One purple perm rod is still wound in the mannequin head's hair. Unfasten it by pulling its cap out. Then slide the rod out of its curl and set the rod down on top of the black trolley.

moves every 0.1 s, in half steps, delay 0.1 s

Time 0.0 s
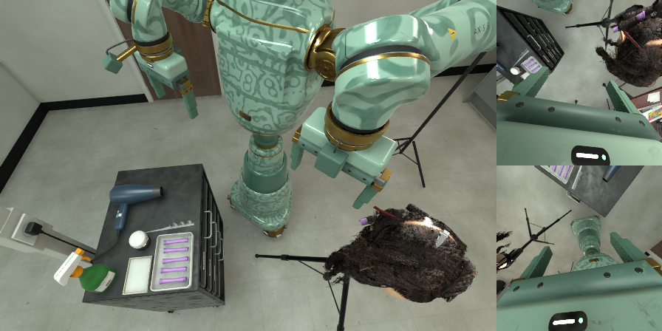C555 R453594360500600500423500564110e421546425 L529588302500600499577500436110e587541346

hold
R501496501 L501496501
R501486501e503484503 L501486501e499484504
R501472501e504466504 L500472503e499468504
R500460503e506454506 L500458503e499458501
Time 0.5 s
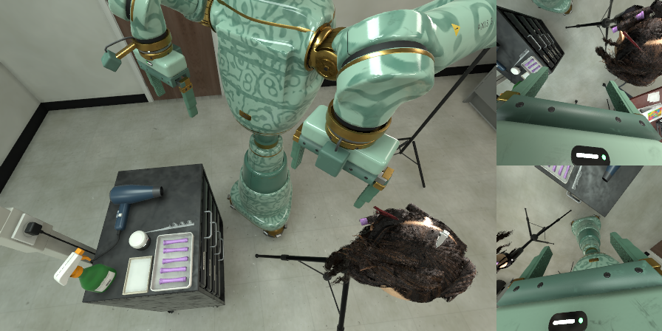C555 R453592360500600500423500564110e421545425 L530586302500600499577500436110e587539346

R500452503e507450504 L500452503e497454503
R500446500e510448504 L500446500e499456501
R500450500e507452504 L500450500e499454501
R500452500e506454503 L500454500e500458500
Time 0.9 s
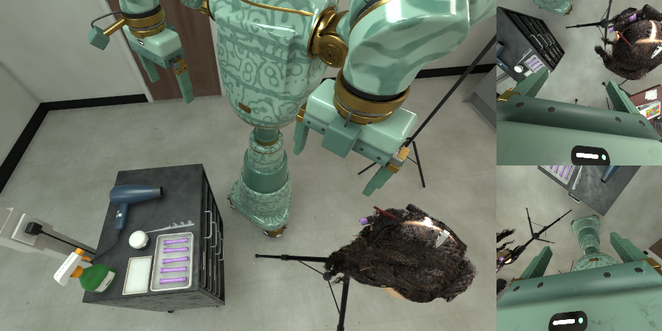C555 R453582360500600500423500564110e423535426 L529575302499600499577500436110e586530347

R501456501e503456503 L501456501e501460499
R500456503e503456503 L500456500e500458500
R499458501e501456501 L500456500e499456501
R500458500e501456501 L499458501e500454503
